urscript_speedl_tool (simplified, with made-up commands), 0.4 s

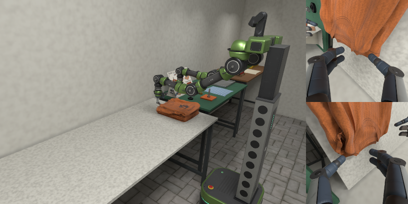R 239 727 2136, -42 82 -39, -61 -57 -55, 57, tips 0 -37 145, 12 37 147, -12 38 147. L 98 733 1935, 24 82 53, -34 58 -74, 57, tips 0 36 145, 12 -38 147, -12 -38 147. Base. Camera 1670, 1 36 93, 100 -3 0

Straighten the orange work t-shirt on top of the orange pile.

right: speedl(in_tool([0.005, -0.009, 0.035, 0.16, 0.04, -0.06]), a=5)
right: rq_move(166)
right: set_thumb([0.000, 0.016, -0.003])
right: set_index([0.000, -0.013, -0.003])
right: set_middle([0.000, -0.017, -0.003])
left: speedl(in_tool([0.007, 0.011, 0.037, -0.17, 0.04, 0.05]), a=5)
left: rq_move(166)
left: set_thumb([0.000, -0.017, -0.003])
left: set_index([0.000, 0.016, -0.003])
left: set_middle([0.000, 0.016, -0.003])
set_base([0.000, 0.000, 0.000])
